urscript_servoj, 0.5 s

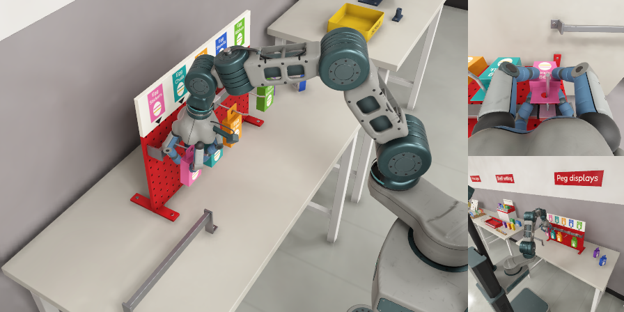R joints 24 -47 28 83 9 58 -29, 668 93 201, 20 0 -98, 70 70 14, 41, tips 0 -30 156, 28 0 157, 0 31 157, -30 0 156. Torso joints 580. Base. Camera 95 866 1073, 37 -64 -67, -87 -50 0
servoj([0.4168, -0.8232, 0.4937, 1.4426, 0.1556, 1.0177, -0.5079])
rq_move(189)
set_thumb([0.000, -0.030, 0.156])
set_index([0.028, 0.000, 0.157])
set_middle([0.000, 0.031, 0.157])
set_ring([-0.030, 0.000, 0.156])
set_torso([0.580])
set_base([0.000, 0.000, 0.0000])

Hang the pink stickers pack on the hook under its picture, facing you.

servoj([0.4100, -0.8240, 0.5020, 1.4424, 0.1564, 1.0105, -0.4998])
rq_move(214)
set_thumb([0.000, -0.024, 0.154])
set_index([0.016, -0.001, 0.153])
set_middle([0.001, 0.020, 0.154])
set_ring([-0.021, -0.001, 0.153])
